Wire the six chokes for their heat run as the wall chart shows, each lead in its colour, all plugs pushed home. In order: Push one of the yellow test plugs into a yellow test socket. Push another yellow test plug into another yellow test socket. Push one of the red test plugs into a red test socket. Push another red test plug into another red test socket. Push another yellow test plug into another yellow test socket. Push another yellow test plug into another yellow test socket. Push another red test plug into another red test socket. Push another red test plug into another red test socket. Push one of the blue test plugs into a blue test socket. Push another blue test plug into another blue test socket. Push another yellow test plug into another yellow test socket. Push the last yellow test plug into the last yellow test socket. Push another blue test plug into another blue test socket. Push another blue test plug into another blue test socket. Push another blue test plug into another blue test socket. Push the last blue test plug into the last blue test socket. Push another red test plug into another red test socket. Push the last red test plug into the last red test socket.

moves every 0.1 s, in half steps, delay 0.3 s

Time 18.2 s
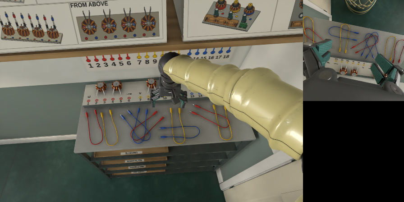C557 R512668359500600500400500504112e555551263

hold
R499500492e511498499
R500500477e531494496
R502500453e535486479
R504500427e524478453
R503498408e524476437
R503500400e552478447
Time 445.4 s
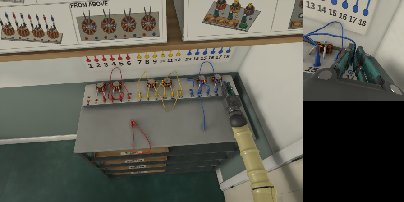C557 R605717417493497600600500507011e602707241

hold
hold
hold
hold
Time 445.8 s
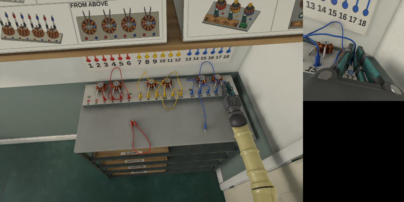C557 R605717417493497600600500507011e602707241

hold
hold
hold
hold
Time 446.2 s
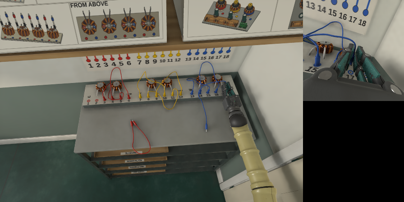C557 R605717417493497600600500507011e602707241

hold
hold
hold
hold
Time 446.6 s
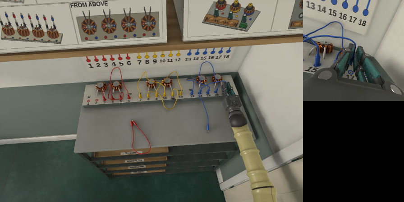C557 R605717417493497600600500507011e602707241

hold
hold
hold
hold
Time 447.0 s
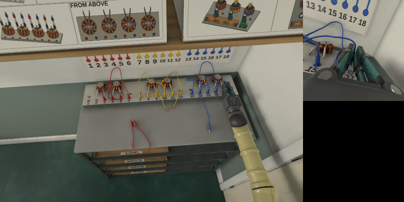C557 R605717417493497600600500507011e602707241

hold
hold
hold
hold
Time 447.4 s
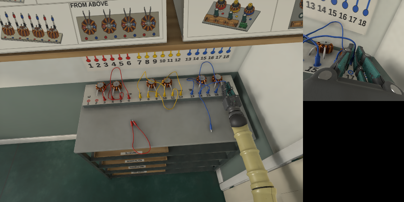C557 R605717417493497600600500507011e602707241

hold
hold
hold
hold
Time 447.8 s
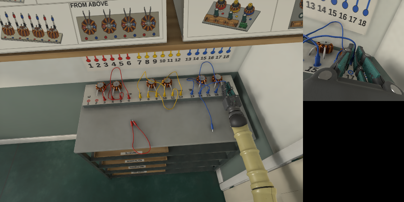C557 R605717417493497600600500507011e602707241

hold
hold
hold
hold
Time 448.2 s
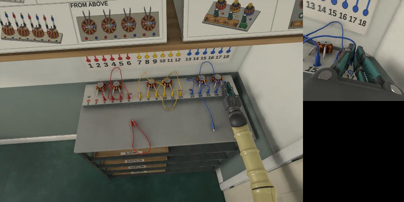C557 R605717417493497600600500507011e602707241

hold
hold
hold
hold
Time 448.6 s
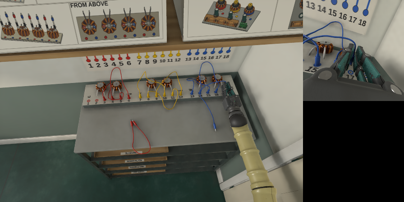C557 R605717417493497600600500507011e602707241

hold
hold
hold
hold
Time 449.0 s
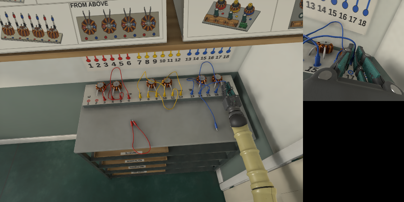C557 R605717417493497600600500507011e602707241

hold
hold
hold
hold
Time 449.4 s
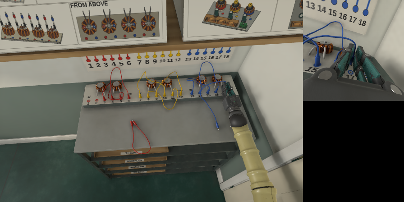C557 R605717417493497600600500507011e602707241

hold
hold
hold
hold
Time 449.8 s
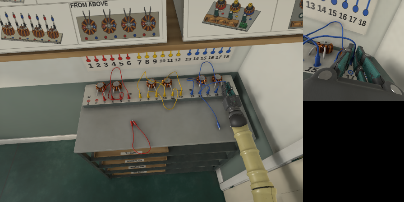C557 R605717417493497600600500507011e602707241

hold
hold
hold
hold
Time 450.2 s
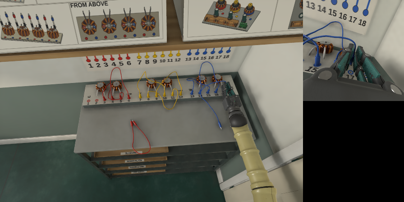C557 R605717417493497600600500507011e602707241

hold
hold
hold
hold
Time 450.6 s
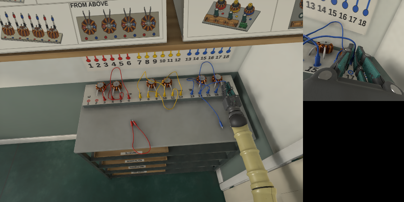C557 R605717417493497600600500507011e602707241

hold
hold
hold
hold
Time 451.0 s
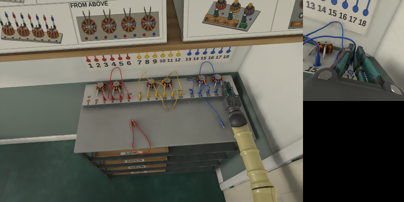C557 R605717417493497600600500507011e602707241

hold
hold
hold
hold
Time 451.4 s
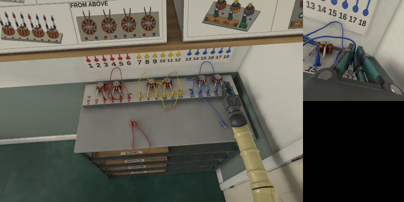C557 R605717417493497600600500507011e602707241

hold
hold
hold
hold
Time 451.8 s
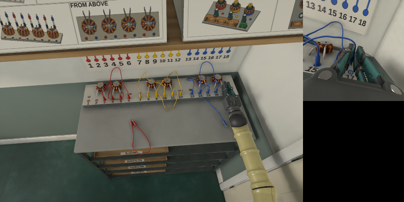C557 R605717417493497600600500507011e602707241

hold
hold
hold
hold
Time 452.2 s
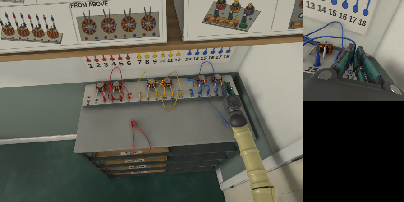C557 R605717417493497600600500507011e602707241

hold
hold
hold
hold
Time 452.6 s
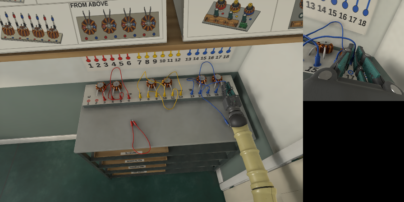C557 R605717417493497600600500507011e602707241

hold
hold
hold
hold
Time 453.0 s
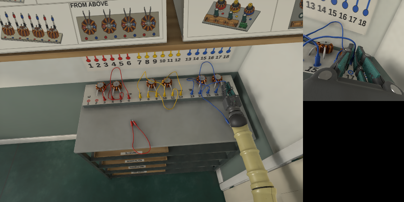C557 R605717417493497600600500507011e602707241

hold
hold
hold
hold
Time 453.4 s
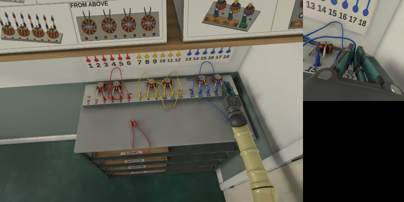C557 R605717417493497600600500507011e602707241

hold
hold
hold
hold
